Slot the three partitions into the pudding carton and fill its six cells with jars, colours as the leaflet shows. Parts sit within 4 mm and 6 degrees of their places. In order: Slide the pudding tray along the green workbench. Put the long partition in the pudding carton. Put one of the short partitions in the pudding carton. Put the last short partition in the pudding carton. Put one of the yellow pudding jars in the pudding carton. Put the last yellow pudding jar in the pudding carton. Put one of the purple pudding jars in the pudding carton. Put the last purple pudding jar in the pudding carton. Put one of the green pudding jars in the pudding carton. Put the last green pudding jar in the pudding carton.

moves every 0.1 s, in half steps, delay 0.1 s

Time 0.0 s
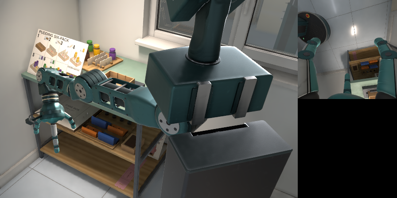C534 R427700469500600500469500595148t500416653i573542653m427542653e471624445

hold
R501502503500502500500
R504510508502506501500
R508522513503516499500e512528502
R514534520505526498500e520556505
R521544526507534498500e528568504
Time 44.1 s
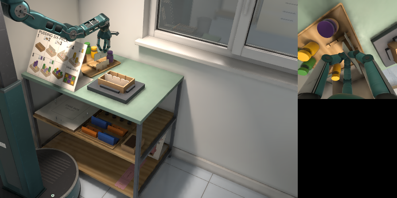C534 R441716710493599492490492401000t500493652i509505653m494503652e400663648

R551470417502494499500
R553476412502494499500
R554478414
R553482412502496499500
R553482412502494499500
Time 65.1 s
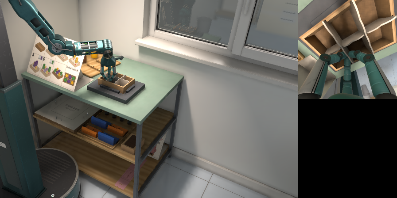C534 R458729638502600493502493400006t500488652i511506652m491505651e394664606

Rt500499500m498501500
hold
R500492500
R500478500i499500500
R499462503t500494500i505503500m495503500
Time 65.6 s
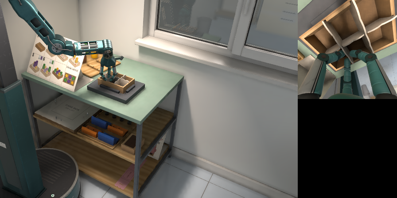C534 R458729638502600493502493400015t500484653i514508652m487508652e394664606

R496448506501498502500t500489500i509505500m490506500
R486442519501492502500t500484500i514508500m486508500
R476444536499484503500t500485500i514508500m486508500
R465456554500476504500
R455468572500470504500
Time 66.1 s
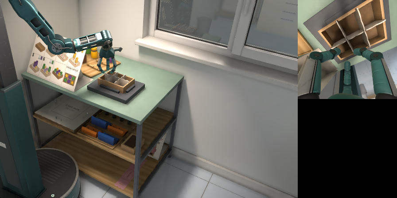C534 R455716642502600493509493401045t500468653i526515652m474515652e394664607

R448480581500466504500
R444486583502464506500
R443488581502464506500
R440490578502464504500
R437490575502464504500
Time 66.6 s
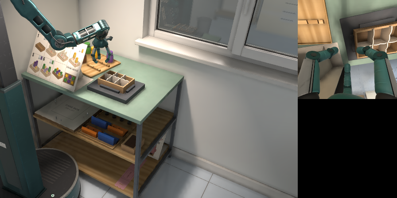C534 R441710664500600494540494409056t500464653i531518652m469518652e393662617

R432492570503464503500
R429494568503464503500
R426494567503464503500
R424494565503464503500
R422496562503464503500
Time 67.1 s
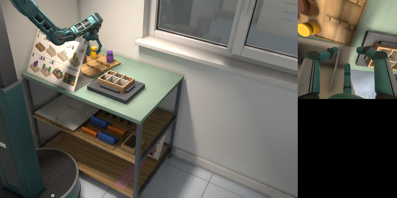C534 R422708684500600496569497428056t500464653i531518652m469518652e388660627

R421500560504464500500
R421502558504464500500
R428508555503468501500
R438518548503472501500
R453528538503478501500
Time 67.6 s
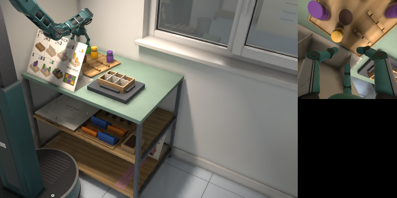C534 R401708700500600498589499455056t500464653i531518652m469518652e382657638

R467536525503484501500
R480534515503490501500
R492526506
R498516501
hold
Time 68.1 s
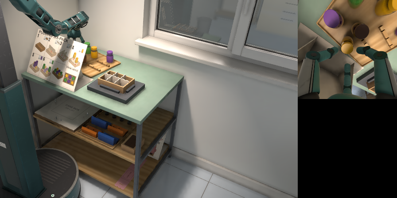C534 R393716707500600499594500467056t500464653i531518652m469518652e379655643

hold
hold
hold
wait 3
R500514500
R498528501
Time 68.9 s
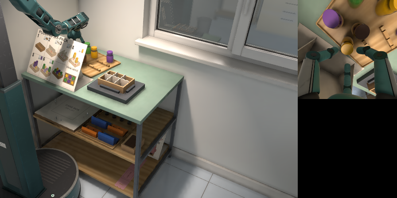C534 R393717707500600500594500467056t500464653i531518652m469518652e379655642

R499538503499498498500
R499544503t500503500i498499500m502499500
R500536500t500505500i496498500m504498500
R500522500t500505500i496498500
R500510500t500505500i496498500m504498500
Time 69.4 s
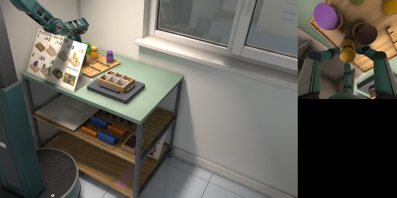C534 R392727707500600499595499468050t500468653i529517652m471517652e380653645

Rt500505500i496498500m503498500
Rt500505500i496498500m503498500
Rt500501500i496498500m503498500
Ri499500500m503498501
Rt500502499i499499499m500500501
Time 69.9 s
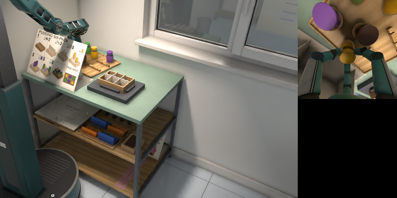C534 R392728707500600499595499468041t500472653i525514653m475514652e380653645

Rt500510497i490494496m509495497
Rt500516494i482490492m516491492
R500498500i482490492m517490491
R500486500
R502468499
R505450496502504499500m515491493
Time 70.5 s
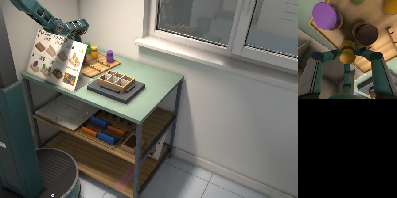C534 R392727707500600499595499468037t500474652i524514652m477513652e380653644

R512438488500508500500t500515494i482489492m516490492
R529434470500518500500t500517493i480488490m519489491
R546438454498530501500t500519491i477487488m521488488
R556452448498536501500t500520491i476486487m522487488
R562464452500536500500
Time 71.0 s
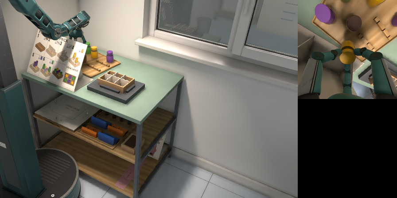C534 R398712701500600500589500455037t500474652i523514652m477513652e380658637

R563474455500536500500
R565480459498536501500
R564486462498536501500
R564488462499538498500
R566488461499538498500
